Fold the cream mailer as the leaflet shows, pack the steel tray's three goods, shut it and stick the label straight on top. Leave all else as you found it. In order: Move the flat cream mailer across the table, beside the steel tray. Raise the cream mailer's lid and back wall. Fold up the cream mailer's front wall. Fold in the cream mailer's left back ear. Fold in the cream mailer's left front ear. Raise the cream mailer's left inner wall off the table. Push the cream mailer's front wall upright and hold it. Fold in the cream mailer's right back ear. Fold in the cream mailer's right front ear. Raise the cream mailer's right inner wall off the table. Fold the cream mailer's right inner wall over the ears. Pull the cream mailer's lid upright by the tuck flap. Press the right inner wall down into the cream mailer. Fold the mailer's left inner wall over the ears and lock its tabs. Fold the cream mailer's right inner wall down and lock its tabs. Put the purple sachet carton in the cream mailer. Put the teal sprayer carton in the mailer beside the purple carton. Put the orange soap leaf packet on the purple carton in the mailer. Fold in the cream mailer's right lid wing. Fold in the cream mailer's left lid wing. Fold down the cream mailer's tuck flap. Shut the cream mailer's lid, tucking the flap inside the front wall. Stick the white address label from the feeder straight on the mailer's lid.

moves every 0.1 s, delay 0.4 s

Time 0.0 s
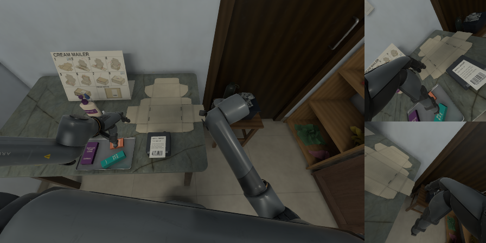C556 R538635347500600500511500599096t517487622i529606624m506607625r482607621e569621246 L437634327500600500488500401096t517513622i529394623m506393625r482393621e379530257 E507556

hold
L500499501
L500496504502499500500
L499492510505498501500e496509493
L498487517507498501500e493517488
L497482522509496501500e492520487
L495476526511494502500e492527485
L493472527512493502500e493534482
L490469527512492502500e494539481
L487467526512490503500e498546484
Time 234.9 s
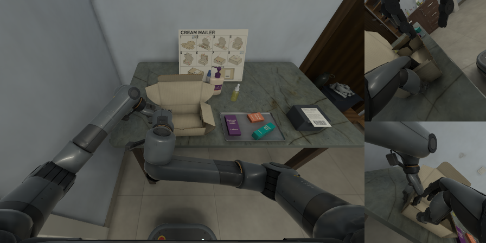C550 R479618343498593537495463593045t517516624i526577625m506578624r485578621e568607287 L472641363505600500401505491004t516457622i525437623m506436623r486435621e414601282 E500550

R500504502
hold
hold
hold
hold
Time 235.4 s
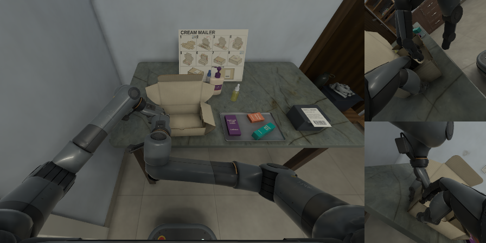C550 R477626346498593537495463593045t517516624i526577625m506578624r485578621e567607286 L472641363505600500401505491004t516457622i525437623m506436623r486435621e414601282 E500550

R500501502
R500502503
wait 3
R500503501
R499507501
R499510502
R499511502
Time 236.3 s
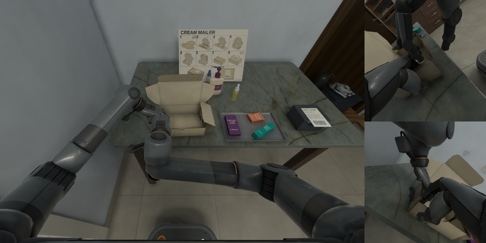C550 R477626346498593537495463593045t517516624i526577625m506578624r485578621e567607286 L472641363505600500401505491004t516457622i525437623m506436623r486435621e414601282 E500550

R500513502
R500515502
R500517503
R500518504i500497501
R501519504
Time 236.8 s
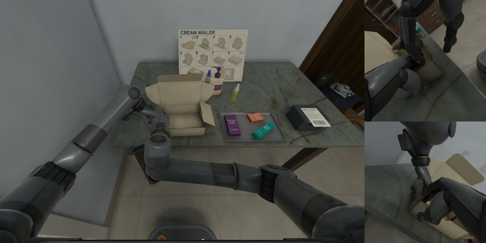C549 R477628346497592539495461592046t517516624i526579624m506578624r485578621e567608286 L472641363505600500401505491004t515457622i525437623m506436623r486435621e414601282 E500550

R501520504i500496501
R501521505i499495501
Ri499494501
Ri499493500
Ri499492500
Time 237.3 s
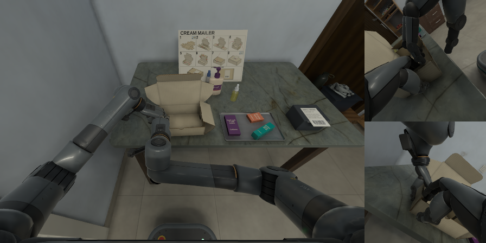C549 R476629346496591542496458591047t517516624i527581625m506578624r485578621e567609286 L471641364505600500401505490004t515457622i525437623m506435623r486435621e414601283 E500550

R500521506
Ri499491500
hold
Ri499490500
R501510504494500498500 L500510499t502493498i500504500m500502500r500502499
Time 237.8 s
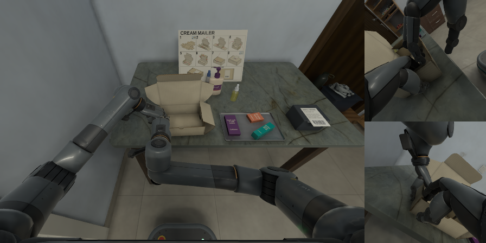C549 R476629347496590542496458590047t517516624i527581624m506578624r485578621e567609286 L471641364505600500401505490004t515457622i525437624m506435623r486435621e414601283 E500550

R503492501496500498500i499489500 L500507499t500499500i500501500m500501500r500501500
R512479501498495498500i499489500 L500506499499500501500t500501500i500499500m500499500r500499500
R527473504500487499500i500497500e542486502 L500506499t500501500i500497500m500497500r500498500
R541476506501481499500i500505500e563477496 L502506499500499502500t500502499i500497500m500497500r500497500
R547479509501477499500i501507500e572468488 L503505499499499502500t500502499i500496500m500496500r500497500
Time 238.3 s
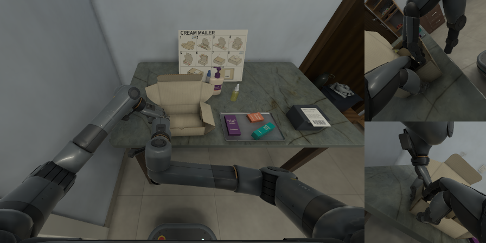C549 R477628346496591541496459591046t517516624i526578625m506578624r485578621e568609285 L472641363505600499401505491005t515458622i525437624m506436623r486435621e414601282 E500550

R548484510502475500500e574460480 L503505499499499502500t501515500i501487501m500488501r499492500
R547487511503474502500i500503500 L503505499t502526501i502478502m500483502r499489500
R545491511504474503500 L503505499500500502500t502527501i503469501m500473501r499487500
R545495513504473505500 L504506500t501522501i503465499m500470500r499485500
R544498515504473505500 L504506500499499502500t500518501i503467496m500469498r499488500
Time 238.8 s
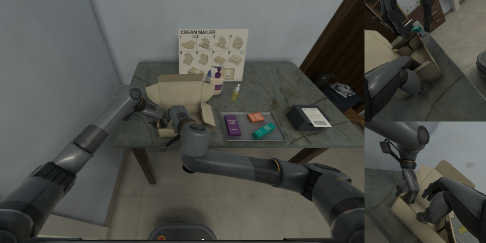C550 R498615349483590540463457582045t517516624i526576625m506578624r485578621e600595280 L473641362503600499401503489014t515464622i525435622m506432622r485430621e414601281 E500550

R542498517504474506500 L503506500t500515500i502478495m500471496r499484499
R540500519504474507500 L503506499499499502500i500500501m500476496r499489499
R538503520504474507500e497464519 L502505500499499503500i499511504m500485498r499494500
R535508522503474506500e487488529 L502504500i499513504m500509504r500496500
R529516522501473506500e478508536 L502505500499500502500i499509502m500518505r500497500
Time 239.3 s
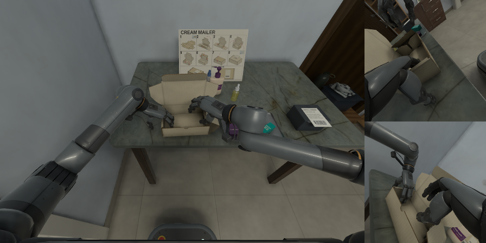C550 R519610355460585534435448555045t517516624i526577625m506578624r485578621e621572270 L474641362502600499401502488086t517497624i529392622m506398622r484411621e415601282 E500550

R522522522500475506500e470519540 L502505500499499503500i499508501m500519504r500497500
R515526519500478506500e462525543 L500506500i499506501m500517503r500499500
R507528514500482504500e460527537 L499507500498499503500m500517502r500501500
R499529509500488502500 L499508499498499504500i500503501m500516502
R496525505499493500500 L499508499i500501500m500515502
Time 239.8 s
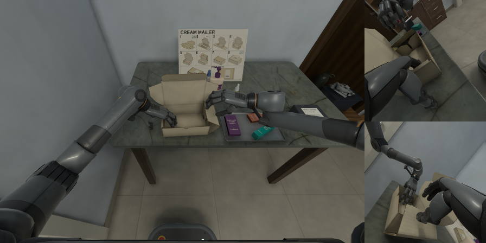C550 R536613365437576514425436515045t517516624i526577625m506578624r485578621e617559281 L476641362501600499401500486093t517504623i528400624m506388622r483402621e415601282 E500550

R497514502 L499509499498499504500m500514502
L499510499498499504500i500498499m500514501
L498510499498499505500m500513502
R499501501500500500500 L498510499498498505500i500497500
L498511499
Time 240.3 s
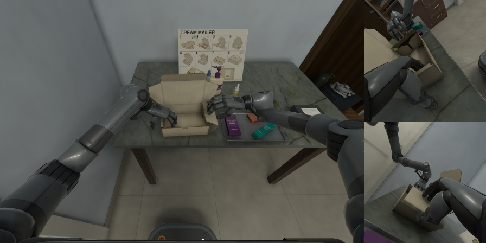C550 R538625370431572498428431496045t517516623i526577625m506578624r485578621e599572297 L477640363499600499401499485085t517504623i528406625m506398624r483402621e416601283 E500550

hold
hold
L496511499m500509502
Lm500508502
hold
